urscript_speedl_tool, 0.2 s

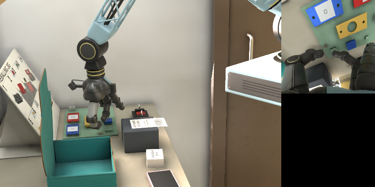R -153 599 1505, 4 100 9, 32 -10 94, 23, tips 0 -24 158, 30 119 162, 0 22 160, -30 121 160. Camera 642, -1 31 95, 100 3 0

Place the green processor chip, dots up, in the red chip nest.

speedl(in_tool([0.009, -0.021, 0.056, 0.05, 0.01, -0.13]), a=5)
rq_move(217)
set_thumb([0.000, 0.000, 0.000])
set_index([0.000, 0.009, -0.001])
set_middle([0.000, 0.000, 0.000])
set_ring([0.000, 0.000, 0.000])
